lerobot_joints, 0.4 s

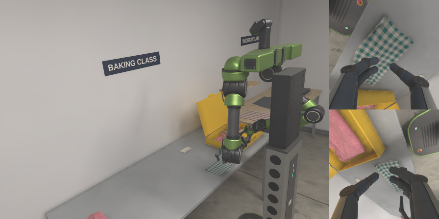R joints -7 -53 124 -48 -15 -105, 273 -199 149, 42 20 -89, -87 37 -33, 22, tips 0 -20 145, 12 20 146, -12 19 147. L joints -68 -24 103 -59 -84 -62, 303 48 81, 40 -8 -92, 77 57 28, 24, tips 0 21 145, 12 -20 147, -12 -20 146. Torso joints 783. Base. Camera -563 1288 1040, 72 -61 -32, -67 -74 -10
{"right_j1.pos": -6.8, "right_j2.pos": -52.5, "right_j3.pos": 124.3, "right_j4.pos": -47.8, "right_j5.pos": -15.0, "right_j6.pos": -105.4, "right_grip.pos": 17, "right_thumb_x.pos": 0.0, "right_thumb_y.pos": -20.1, "right_thumb_z.pos": 145.4, "right_index_x.pos": 11.5, "right_index_y.pos": 19.5, "right_index_z.pos": 146.5, "right_middle_x.pos": -11.5, "right_middle_y.pos": 18.7, "right_middle_z.pos": 146.8, "left_j1.pos": -67.8, "left_j2.pos": -23.9, "left_j3.pos": 103.0, "left_j4.pos": -59.4, "left_j5.pos": -83.6, "left_j6.pos": -61.7, "left_grip.pos": 19, "left_thumb_x.pos": 0.0, "left_thumb_y.pos": 20.8, "left_thumb_z.pos": 145.5, "left_index_x.pos": 11.5, "left_index_y.pos": -19.7, "left_index_z.pos": 146.6, "left_middle_x.pos": -11.5, "left_middle_y.pos": -20.0, "left_middle_z.pos": 146.4, "t1.pos": 783.0, "forward.pos": 0.0, "left.pos": 0.0, "turn_left.pos": 0.0}

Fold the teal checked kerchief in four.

{"right_j1.pos": -6.8, "right_j2.pos": -52.5, "right_j3.pos": 124.3, "right_j4.pos": -47.9, "right_j5.pos": -15.1, "right_j6.pos": -105.2, "right_grip.pos": 18, "right_thumb_x.pos": 0.0, "right_thumb_y.pos": -20.0, "right_thumb_z.pos": 145.5, "right_index_x.pos": 11.5, "right_index_y.pos": 19.6, "right_index_z.pos": 146.5, "right_middle_x.pos": -11.5, "right_middle_y.pos": 18.5, "right_middle_z.pos": 146.8, "left_j1.pos": -63.3, "left_j2.pos": -18.6, "left_j3.pos": 104.7, "left_j4.pos": -47.9, "left_j5.pos": -89.7, "left_j6.pos": -60.1, "left_grip.pos": 19, "left_thumb_x.pos": 0.0, "left_thumb_y.pos": 20.9, "left_thumb_z.pos": 145.4, "left_index_x.pos": 11.5, "left_index_y.pos": -19.8, "left_index_z.pos": 146.6, "left_middle_x.pos": -11.5, "left_middle_y.pos": -20.1, "left_middle_z.pos": 146.4, "t1.pos": 783.0, "forward.pos": 0.0, "left.pos": -0.1, "turn_left.pos": 0.0}
